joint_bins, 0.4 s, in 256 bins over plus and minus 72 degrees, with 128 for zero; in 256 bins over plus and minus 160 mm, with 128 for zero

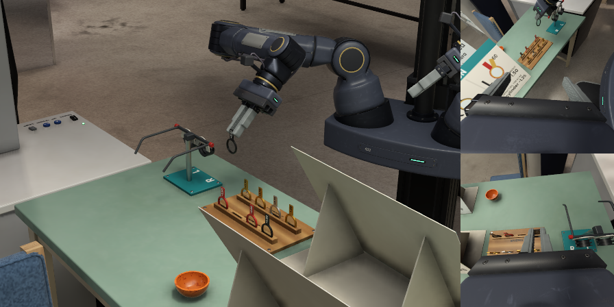R joints 53 63 91 114 60 -89 78, 549 -271 998, 66 -26 -70, -36 -93 0, 12. L joints -13 -6 -6 120 28 43 82, 398 105 1118, 39 -65 -65, -92 -24 -32, 110. Torso joints 505. Camera 1953 585 1686, -77 -48 -41, -52 85 -1

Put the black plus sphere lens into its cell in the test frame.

164 126 146 141 135 138 112 0 128 128 128 128 128 128 128 255 128
